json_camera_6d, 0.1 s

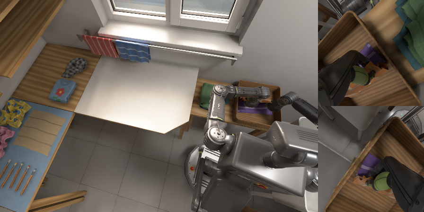R 857 -20 1190, 22 -35 91, -14 91 38, 0, tips 13 35 125, 18 49 125, 2 48 126, -12 47 122, -27 49 109. L 677 -55 1215, 23 -34 91, 13 -92 -37, 0, tips 17 -44 121, 21 -59 125, 5 -55 124, -13 -53 122, -27 -54 109. Base. Camera 1887, -7 -39 -92
{"right": {"position": [0.857, -0.020, 1.190], "rotation": [0.966, 0.210, -0.152, -0.138, 0.913, 0.385], "gripper": 0.000, "thumb": [0.013, 0.035, 0.125], "index": [0.018, 0.049, 0.125], "middle": [0.002, 0.048, 0.126], "ring": [-0.012, 0.047, 0.122], "little": [-0.027, 0.049, 0.109]}, "left": {"position": [0.677, -0.055, 1.215], "rotation": [-0.965, -0.203, 0.165, 0.130, -0.919, -0.372], "gripper": 0.000, "thumb": [0.017, -0.044, 0.121], "index": [0.021, -0.059, 0.125], "middle": [0.005, -0.055, 0.124], "ring": [-0.013, -0.053, 0.122], "little": [-0.027, -0.054, 0.109]}, "base": [0.000, 0.000, 0.000]}

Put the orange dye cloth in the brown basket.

{"right": {"position": [0.856, -0.008, 1.192], "rotation": [0.965, 0.208, -0.156, -0.139, 0.920, 0.366], "gripper": 0.000, "thumb": [0.018, 0.066, 0.113], "index": [0.020, 0.034, 0.119], "middle": [0.005, 0.039, 0.122], "ring": [-0.012, 0.047, 0.122], "little": [-0.028, 0.050, 0.109]}, "left": {"position": [0.675, -0.044, 1.218], "rotation": [-0.965, -0.205, 0.161, 0.136, -0.924, -0.358], "gripper": 0.000, "thumb": [0.018, -0.059, 0.114], "index": [0.020, -0.046, 0.121], "middle": [0.005, -0.050, 0.122], "ring": [-0.013, -0.053, 0.122], "little": [-0.027, -0.055, 0.109]}, "base": [0.000, 0.000, 0.000]}
